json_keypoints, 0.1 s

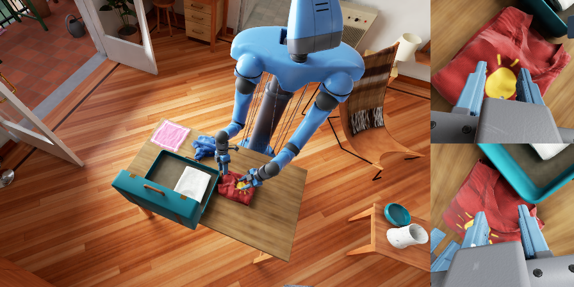R 431 -237 96, 47 20 -86, -61 -63 -48, 40. L 489 -110 101, 18 -54 -82, -90 -42 7, 40. Base. Camera 1001 -205 1310, -52 -9 -85, -23 97 4
{"right": {"points": [374.2, -261.6, 199.0, 449.1, -218.5, 110.5, 412.6, -256.4, 81.6]}, "left": {"points": [467.5, -45.8, 200.3, 462.1, -123.0, 103.7, 516.7, -97.6, 99.2]}, "base": [0.0, 0.0, 0.000]}

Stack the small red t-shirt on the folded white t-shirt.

{"right": {"points": [367.9, -249.8, 194.5, 443.1, -215.0, 102.7, 400.6, -247.3, 75.3]}, "left": {"points": [486.0, -55.1, 195.9, 471.7, -129.1, 97.8, 528.5, -108.9, 92.9]}, "base": [0.0, 0.1, 0.000]}
